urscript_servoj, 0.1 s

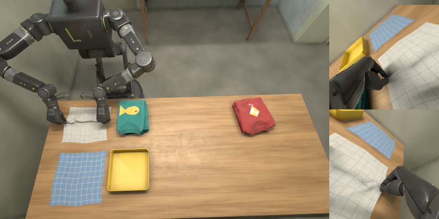R joints 94 42 -111 106 45 -60 87, 526 -164 40, -1 3 -100, 100 -7 -1, 0, tips 14 42 126, 16 55 126, 6 45 63, -10 43 56, -22 42 51. L joints 86 31 -102 99 43 -63 82, 536 81 29, 0 -4 -100, -100 6 0, 0, tips 15 -38 124, 17 -51 126, 6 -45 63, -10 -41 56, -22 -41 51. Torso joints 270. Base. Camera 969 443 1074, -42 2 -91, 7 100 -1
servoj([1.6395, 0.7250, -1.9439, 1.8476, 0.7937, -1.0502, 1.5231]) # right
rq_move(255) # right
set_thumb([0.014, 0.042, 0.126]) # right
set_index([0.016, 0.055, 0.126]) # right
set_middle([0.006, 0.045, 0.063]) # right
set_ring([-0.010, 0.043, 0.056]) # right
set_little([-0.022, 0.042, 0.051]) # right
servoj([1.4958, 0.5463, -1.7879, 1.7353, 0.7489, -1.0909, 1.4273]) # left
rq_move(255) # left
set_thumb([0.015, -0.038, 0.124]) # left
set_index([0.017, -0.051, 0.126]) # left
set_middle([0.006, -0.045, 0.063]) # left
set_ring([-0.010, -0.041, 0.056]) # left
set_little([-0.022, -0.041, 0.051]) # left
set_torso([0.270])
set_base([0.000, 0.000, 0.0000])

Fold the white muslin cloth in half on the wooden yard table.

servoj([1.6524, 0.7383, -1.9390, 1.8648, 0.7983, -1.0480, 1.5046]) # right
rq_move(254) # right
set_thumb([0.017, 0.068, 0.116]) # right
set_index([0.021, 0.029, 0.116]) # right
set_middle([0.006, 0.045, 0.062]) # right
set_ring([-0.010, 0.043, 0.055]) # right
set_little([-0.021, 0.042, 0.051]) # right
servoj([1.5220, 0.5545, -1.7697, 1.7552, 0.7817, -1.1210, 1.4174]) # left
set_thumb([0.017, -0.056, 0.118]) # left
set_index([0.020, -0.033, 0.118]) # left
set_ring([-0.011, -0.043, 0.056]) # left
set_little([-0.022, -0.042, 0.051]) # left
